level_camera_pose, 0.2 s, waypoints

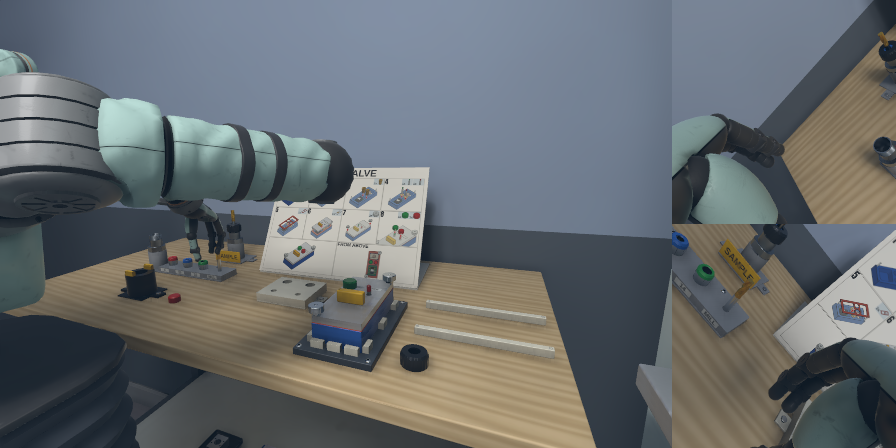R -272 201 709, 0 100 0, 34 0 94, 37, tips 13 15 105, 20 63 106, 5 64 106. L -636 -7 903, 0 100 0, -41 0 -91, 81, tips 13 10 103, 18 -89 104, 3 -90 105. Base. Camera 321, -1 21 98, 100 3 0
R432550427500600500534500594037t500500500i500500500m500500500 L341498476500600500459500409081t500500500i500500500m500500500 B500500500

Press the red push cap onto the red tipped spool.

R420550431500600500525501597037m500499500
